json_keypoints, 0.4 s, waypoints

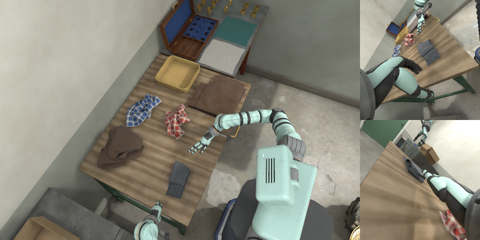R 474 -190 815, 18 32 -93, 45 81 37, 25, tips 46 87 63, 22 121 81, 3 129 85. L 495 234 918, 0 0 -100, -34 94 0, 58, tips 13 -4 105, 17 -75 106, 4 -75 105. Base. Camera 256 355 2148, 26 -43 -86, -89 -45 -5
{"right": {"points": [452.4, -229.0, 926.6, 463.6, -208.5, 806.8, 483.6, -172.0, 823.3], "thumb": [46.3, 87.3, 62.6], "index": [22.2, 120.6, 81.0], "middle": [3.2, 128.8, 85.2]}, "left": {"points": [494.4, 233.4, 1037.9, 481.7, 270.5, 917.9, 508.1, 196.8, 917.9], "thumb": [12.7, -3.9, 104.8], "index": [17.4, -74.6, 105.6], "middle": [3.5, -75.0, 105.3]}, "base": [0.0, 0.0, 0.000]}

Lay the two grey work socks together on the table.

{"right": {"points": [438.6, -192.3, 975.1, 459.0, -178.5, 855.5, 493.4, -155.3, 872.5], "thumb": [45.6, 87.5, 62.6], "index": [22.2, 120.5, 81.1], "middle": [3.2, 128.7, 85.2]}, "left": {"points": [494.6, 233.7, 1037.7, 481.9, 270.4, 917.7, 508.2, 197.2, 917.8], "thumb": [12.8, -4.0, 104.8], "index": [17.8, -74.5, 105.6], "middle": [3.5, -75.2, 105.3]}}
